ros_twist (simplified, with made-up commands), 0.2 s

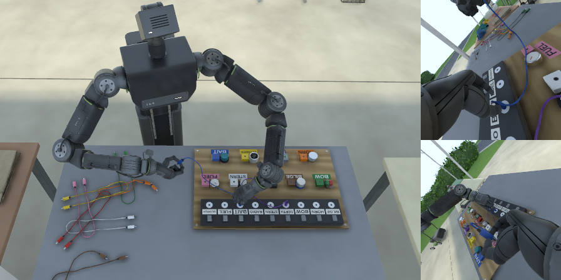R 374 -6 240, -52 81 -25, 81 38 -44, 3, tips 16 27 90, 15 48 92, 6 37 56, -8 35 50, -18 34 45. L 523 203 84, 2 -9 -100, 0 100 -9, 15, tips 12 -20 105, 13 -59 106, 5 -37 63, -8 -34 55, -18 -33 50. Base. Camera 1162 -169 1436, -57 21 -79, 31 95 3

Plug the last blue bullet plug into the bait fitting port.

right_twist: {linear: {x: 0.000, y: 0.000, z: 0.000}, angular: {x: 0.00, y: 0.00, z: 0.00}}
right_gripper: {position: 0.000}
right_thumb: {thumb_x: 0.000, thumb_y: 0.000, thumb_z: 0.000}
right_index: {index_x: 0.000, index_y: 0.000, index_z: 0.000}
right_middle: {middle_x: 0.000, middle_y: 0.000, middle_z: 0.000}
right_ring: {ring_x: 0.000, ring_y: 0.000, ring_z: 0.000}
right_little: {little_x: 0.000, little_y: 0.000, little_z: 0.000}
left_twist: {linear: {x: -0.073, y: -0.085, z: 0.233}, angular: {x: -0.06, y: 0.00, z: 0.31}}
left_gripper: {position: 0.015}
left_thumb: {thumb_x: 0.000, thumb_y: 0.000, thumb_z: 0.000}
left_index: {index_x: 0.000, index_y: 0.000, index_z: 0.000}
left_middle: {middle_x: 0.002, middle_y: 0.001, middle_z: -0.007}
left_ring: {ring_x: 0.000, ring_y: 0.000, ring_z: 0.000}
left_little: {little_x: 0.000, little_y: 0.000, little_z: 0.000}
cmd_vel: {linear: {x: 0.000, y: 0.000}, angular: {z: 0.00}}
